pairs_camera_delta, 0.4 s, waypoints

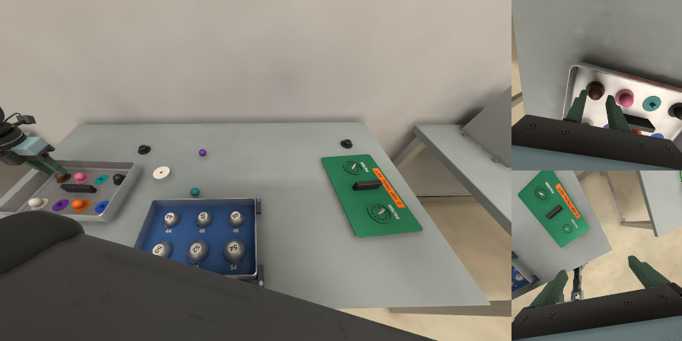R 461 4 172, 0 63 78, 97 19 -16, 110. L -635 2 537, 0 63 78, 100 1 -1, 35. Base. Camera 1287, 0 -63 -78

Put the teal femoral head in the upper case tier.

R: position x=+0 y=+0 z=+0 | L: position x=+79 y=-15 z=-34 rotation rx=+0.1 ry=-0.1 rz=+0.1 | base forward=+0 left=+0 turn_left=+0.0
